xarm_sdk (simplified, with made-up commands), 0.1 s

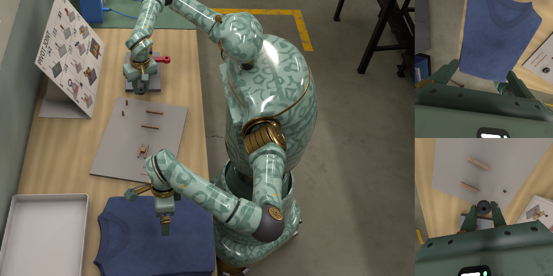R 465 -160 929, 1 1 -100, 93 36 1, 30. L 438 415 1024, 0 0 -100, 0 -100 0, 110. Base. Camera 500 1082 2164, -15 -62 -77, -99 15 7
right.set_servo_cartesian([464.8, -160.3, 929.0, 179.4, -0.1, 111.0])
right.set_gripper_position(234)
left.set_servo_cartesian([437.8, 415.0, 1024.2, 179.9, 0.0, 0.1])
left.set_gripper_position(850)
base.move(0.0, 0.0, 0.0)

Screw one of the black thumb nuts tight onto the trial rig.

right.set_servo_cartesian([459.3, -211.0, 952.5, 179.7, 0.2, 129.5])
right.set_gripper_position(0)
left.set_servo_cartesian([437.7, 415.0, 1024.4, 180.0, 0.0, 0.1])
base.move(0.0, -0.1, 0.0)
